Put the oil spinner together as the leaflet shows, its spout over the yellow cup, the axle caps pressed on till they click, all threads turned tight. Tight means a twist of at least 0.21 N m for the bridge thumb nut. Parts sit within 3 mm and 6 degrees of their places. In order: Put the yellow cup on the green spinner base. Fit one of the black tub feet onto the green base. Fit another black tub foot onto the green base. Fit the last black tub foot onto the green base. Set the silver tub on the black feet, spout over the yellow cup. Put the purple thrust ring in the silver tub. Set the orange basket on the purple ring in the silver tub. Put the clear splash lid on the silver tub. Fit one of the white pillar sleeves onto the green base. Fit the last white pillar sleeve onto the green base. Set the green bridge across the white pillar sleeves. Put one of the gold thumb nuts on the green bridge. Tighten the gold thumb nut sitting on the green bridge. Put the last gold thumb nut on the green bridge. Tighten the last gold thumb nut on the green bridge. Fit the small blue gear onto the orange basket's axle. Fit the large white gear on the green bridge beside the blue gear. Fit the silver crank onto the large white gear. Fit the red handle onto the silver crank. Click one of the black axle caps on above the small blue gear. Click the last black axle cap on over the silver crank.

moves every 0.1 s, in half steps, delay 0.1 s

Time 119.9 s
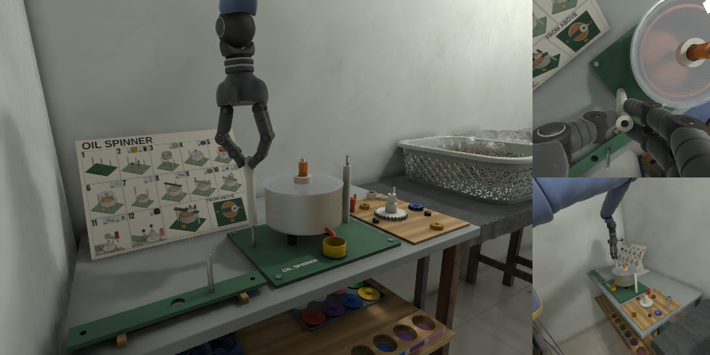C515 R485532410503600500597497477006t500485676i515512678m485514678e581402436

R501560496t500511495i500492497m500490496
R501542496t500513494i500490496m500488495
R501526497t500510496i500492497m500491496
R499508498t500503499i500497499m500497499
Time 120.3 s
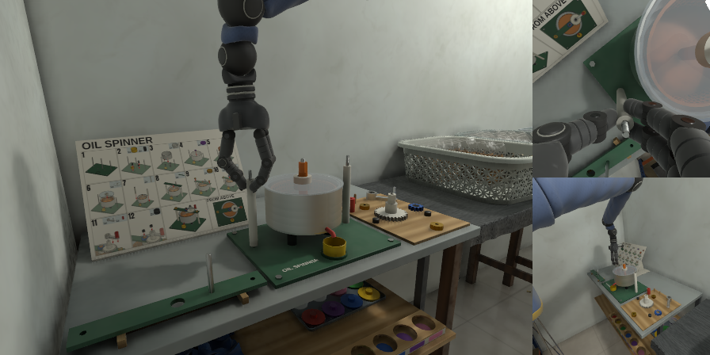C515 R485544410503600500597497477006t500485676i515512678m485515678e579411437

Rt500499500i500501500m500501500
Rt500498500i500502500m500502500
R501496496t500497500i500504500m500503500
Rt500496500i500504500m500504500
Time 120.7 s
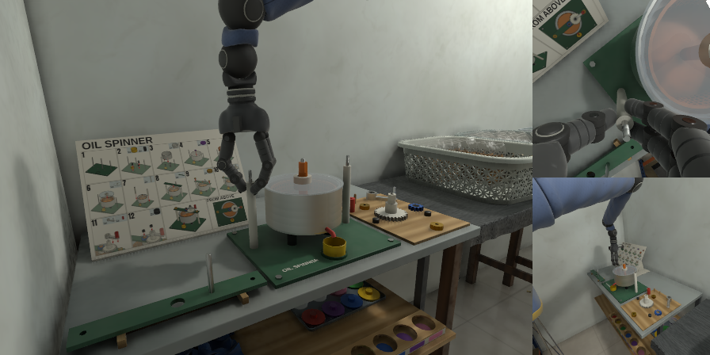C515 R485545410502600500597498477011t500482676i515514678m485517678e579412437

Rt500495500i500509500m500505500
Rt500497500i500506500m500503500
Rt500498500
R499492498
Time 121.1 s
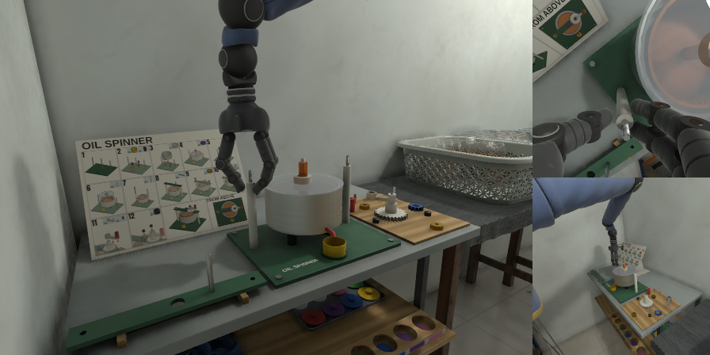C515 R485545410502600500597498477020t500478676i515521678m485521678e579411437

R499470498
R500444494e503464489
R495418485e503450482
R488406470502502499500t500496500i500504500m500504500
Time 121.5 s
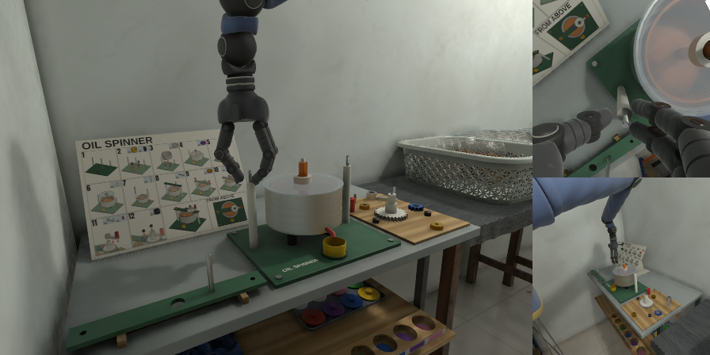C515 R485537410502600500597498477021t500478676i515521678m485521678e580407436

R477422449502512499500t500487500i500512499m500513500
R467450431500526500500t500482500i500518500m500518500
R460486418500542500500
R456514411503552501500i500509500
